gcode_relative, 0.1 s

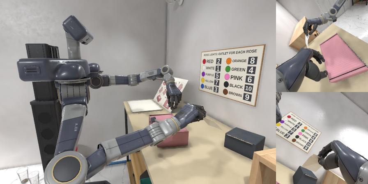R 608 -243 178, 91 21 -36, 35 8 93, 0, tips 15 39 123, 24 50 125, 6 53 124, -10 42 56, -22 42 51. L 567 14 144, 0 0 -100, -8 100 0, 31, tips 15 -24 125, 24 -70 125, 6 -70 125, -10 -40 66, -22 -39 60. Base. Camera 275 -779 414, 11 97 -21, 99 -11 -2

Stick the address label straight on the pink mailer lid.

T1 G91 G1 X-21.3 Y9.0 Z0.0 A0.0 B-0.5 C-2.2 S0.0
T2 G91 G1 X0.0 Y0.0 Z0.0 A0.0 B0.0 C0.0 S31.4
